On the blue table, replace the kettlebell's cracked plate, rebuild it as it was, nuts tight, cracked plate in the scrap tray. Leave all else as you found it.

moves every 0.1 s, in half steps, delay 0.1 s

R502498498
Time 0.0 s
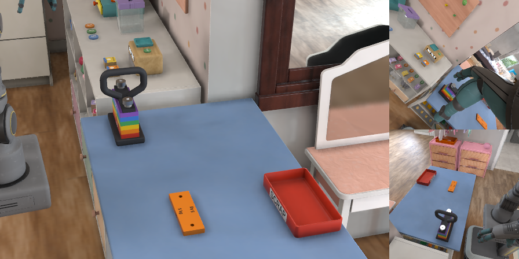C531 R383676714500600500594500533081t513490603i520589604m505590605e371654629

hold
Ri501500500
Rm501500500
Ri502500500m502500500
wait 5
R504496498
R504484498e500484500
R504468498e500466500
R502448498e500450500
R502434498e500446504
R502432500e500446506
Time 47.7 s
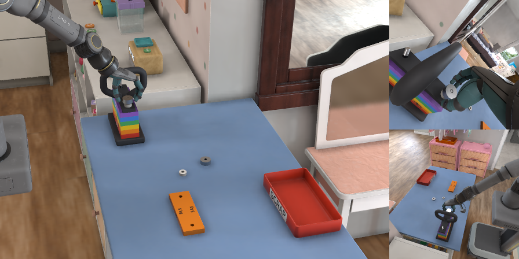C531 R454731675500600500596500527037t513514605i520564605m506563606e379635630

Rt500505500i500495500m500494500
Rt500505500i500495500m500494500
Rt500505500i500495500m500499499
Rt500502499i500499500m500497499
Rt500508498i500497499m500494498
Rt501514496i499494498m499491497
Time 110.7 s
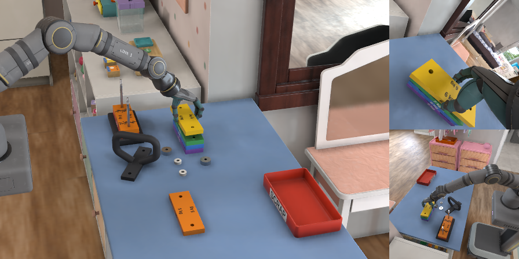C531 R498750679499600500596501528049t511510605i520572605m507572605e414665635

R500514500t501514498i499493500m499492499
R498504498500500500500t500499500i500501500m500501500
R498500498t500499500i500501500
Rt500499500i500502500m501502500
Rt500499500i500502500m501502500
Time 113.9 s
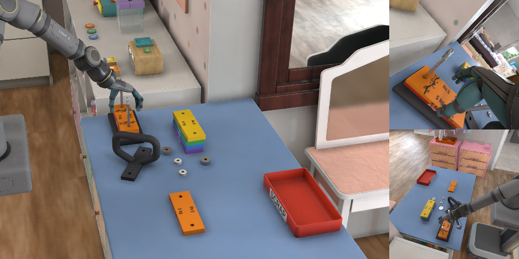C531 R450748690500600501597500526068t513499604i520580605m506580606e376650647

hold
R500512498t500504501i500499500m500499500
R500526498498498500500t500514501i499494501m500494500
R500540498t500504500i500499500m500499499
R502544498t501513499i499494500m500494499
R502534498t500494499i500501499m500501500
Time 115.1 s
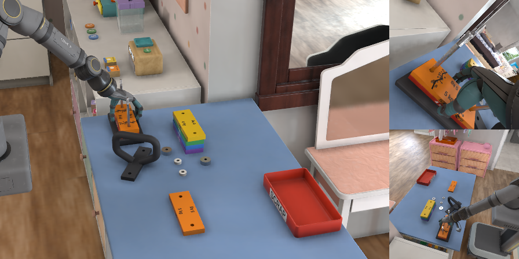C531 R450756690500600499596500527064t513500605i520577605m506577605e377655651

Ri500494500
Rt500504500i500499500m499500500
R500500498t500504500
Rt500504500
Rt500504500
Rt501517498i499489500m500491499
Rt503535491i499480498m500481496
Rt505548481i498472495m500474492
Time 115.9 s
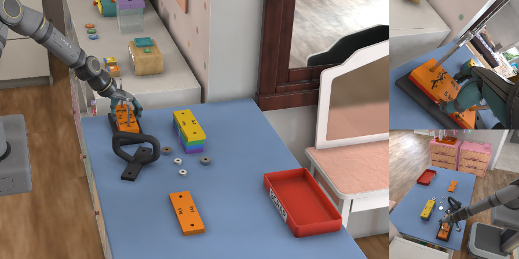C531 R450756690500600499596500527051t513509604i520573605m505573605e377655651

Rm500475493
Rt505548480i498470494m499473492
Rm499473492
Rt505548479
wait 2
R500492500
R500484498
R500474498
R500466498
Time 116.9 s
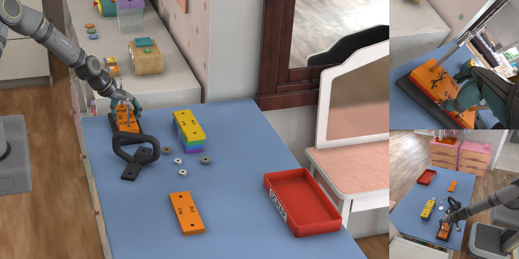C531 R450756690500600499596501527049t513510605i520572605m505572605e377655651

hold
R500474498
hold
hold
hold
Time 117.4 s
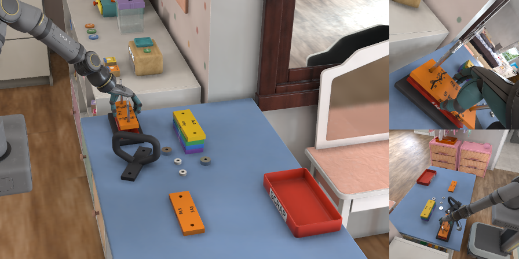C531 R449752690500600499596500527049t513510605i520571605m505571605e376652649

hold
R502482500502502500500
R502474500
R502462500
R502458498
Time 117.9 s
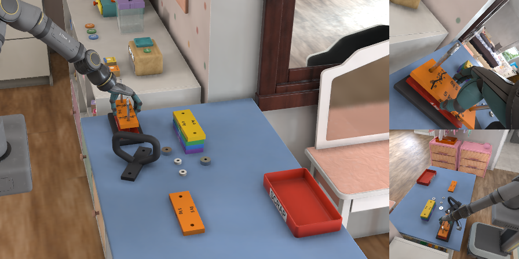C531 R450751690500600500596500526049t513510605i520571605m505571605e376651648

R502454498
R502452498
R500452498
R500452498
R500452498
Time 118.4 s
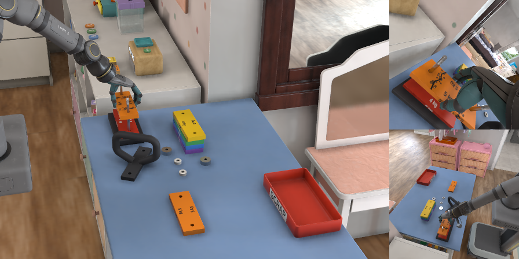C531 R450743690500600500596500526049t513510605i521571605m505571605e375647645

R500452498
R500452498
R500454498
R500454498
R502456498
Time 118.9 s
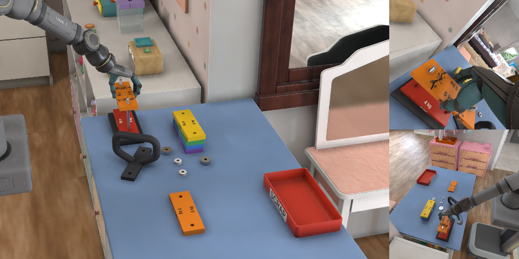C531 R450735690500600500596500526049t513510605i521571605m505571605e374643641

R502466498
hold
hold
hold
hold
R500484498
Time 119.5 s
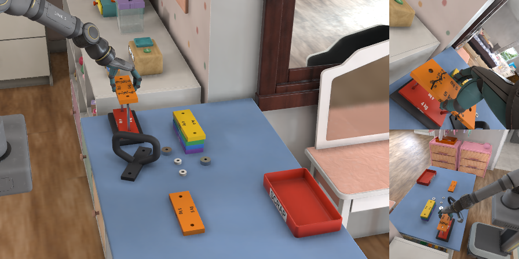C531 R450730690500600500597500526049t513510605i521571605m505571605e374640639

R500474498
R500460498
R502454496
R515448489
R532452475
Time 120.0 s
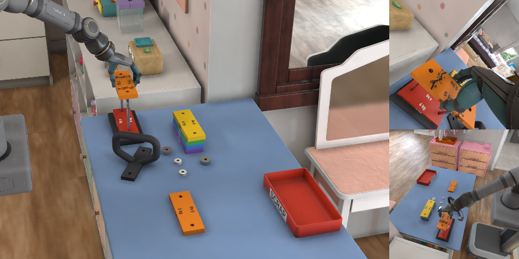C531 R450725690500600500596500526049t513510605i521571605m505571605e374639637

R559472455
R582500438
R601522424
R608534418
R612536415
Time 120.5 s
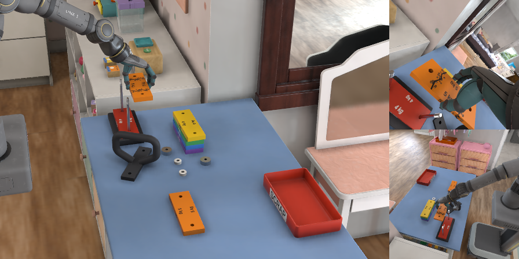C531 R464724680500600500596500526049t513510605i521571605m505571605e381637633

R612538415
R612538417
R612538415
R612536415
R612536415
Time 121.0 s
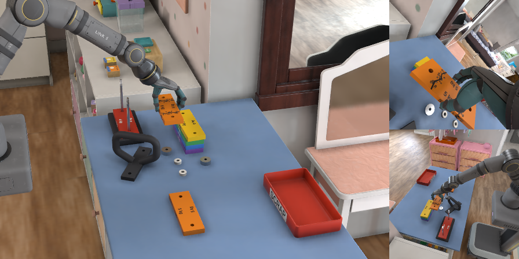C531 R487734664500600500596501526049t513510605i521571605m505571605e400643628

R612536415
R610536415
R610536415
R606534418
R591528431
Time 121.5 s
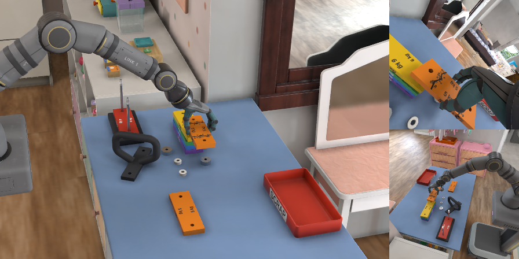C531 R510743647499600500596501526049t513510605i521571605m505571605e418655618

R570520445
R542510467
R519500485
hold
hold
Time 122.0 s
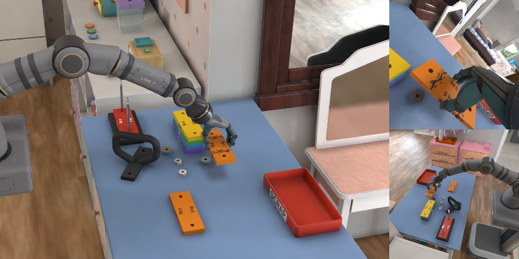C531 R521747638500600500597500526049t513510605i521571605m505571605e427667611

hold
hold
hold
R498490500
hold
R498490500
R498490500
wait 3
B502498500
Ri497471493m500475493 B506490500
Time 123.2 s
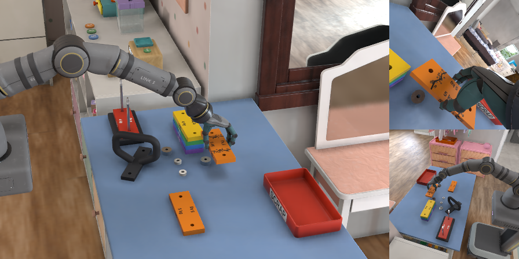C531 R521747638500600500597500526049t513510605i521571605m505571605e427667611

B512479500
B519467500
B525458500
B530450500
B532445500
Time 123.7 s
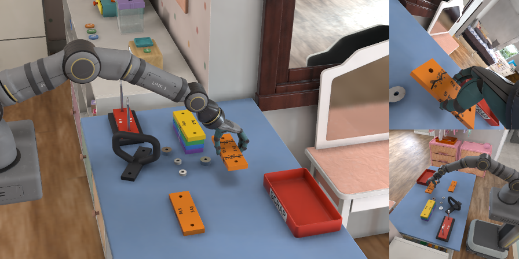C531 R531747629500600500597500526049t513510605i520571605m506571605e437667601

B534442500
B534442500
B533445501
B530450501
B526456500
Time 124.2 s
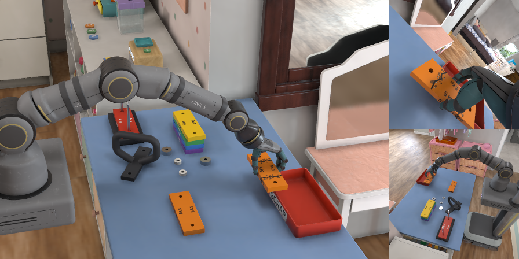C531 R556747605500600500596500526049t513510605i520571605m506571605e462667578

B521465500
B514475500
B507487500
hold
hold
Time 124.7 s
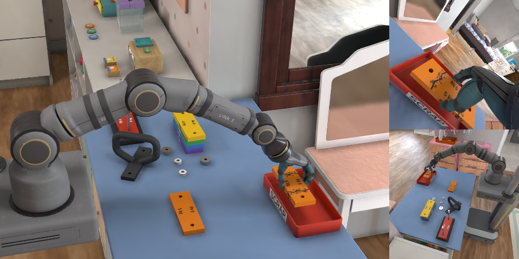C531 R570747592500600500596500526049t513510605i520571605m506571605e475667565

hold
hold
hold
hold
R500494500
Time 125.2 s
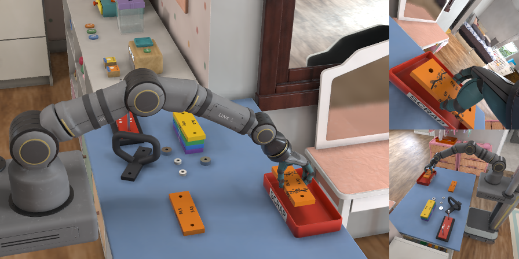C531 R569747593500600500596500526049t513510605i520571605m506571605e475667565

R506506502502500498500
R516522503502498496500
R522548504502498494500
R527566506501498492500
R518568505
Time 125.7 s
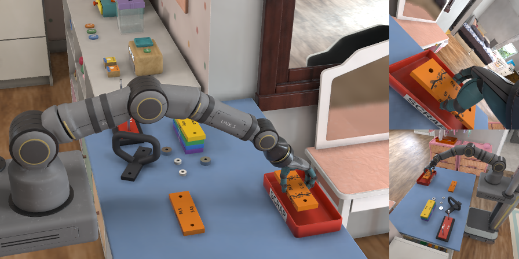C531 R572753594502600501596498527049t513510605i520571605m506571605e477672565

R512554503
R504536500502500498500
R500526500t503539487i498478496m499480495
R500514498t501514498i499492499m500493499
Rt500499500i500501500m500501500
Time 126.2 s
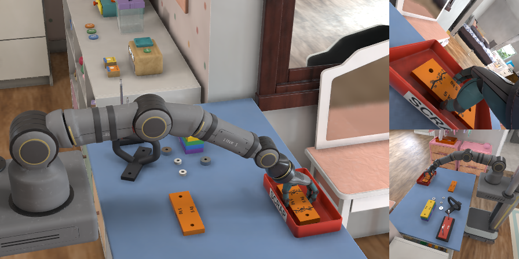C531 R574764594504600501596496527050t513509605i520571605m505571606e479684566

Rt500499500i500502500
R498498498t500499500i500502500m500502500
Rt500499500i500502500m500502500
Rt500496499i500505500m500506500
Rt500490499i500510500m500510500
Rt500493500i500507500m500507500
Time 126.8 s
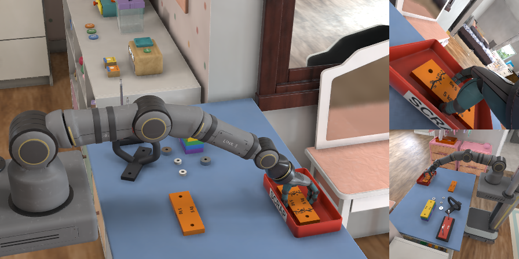C531 R574764594504600502596495527058t513505604i520575605m506575606e479685566

Rt500497500i500503500m500502499
Rt500501500i500498500m500498499
Rt500502500i500496500m500496500
Ri500496500
hold
Rt500501500
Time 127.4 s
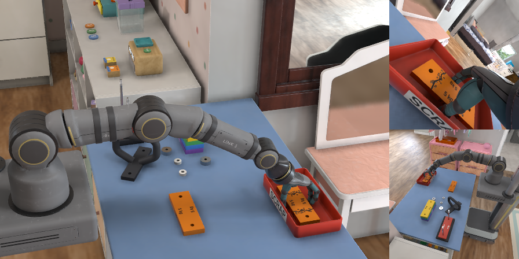C531 R574764594504600502596496527066t513500604i520578605m506578605e479685566

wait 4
R500500498
hold
hold
R500480498
R500458498
R498426498
R492408497
R484414495
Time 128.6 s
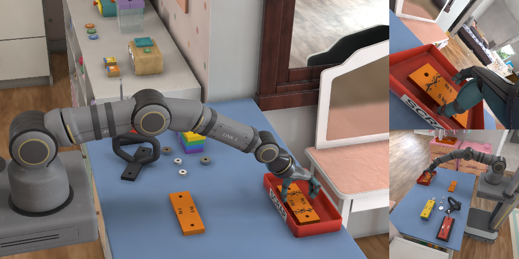C531 R574757594504600502596495527065t513501604i520578605m506578606e479680565

R475436494
R475474492
R479504494
R488516495
hold
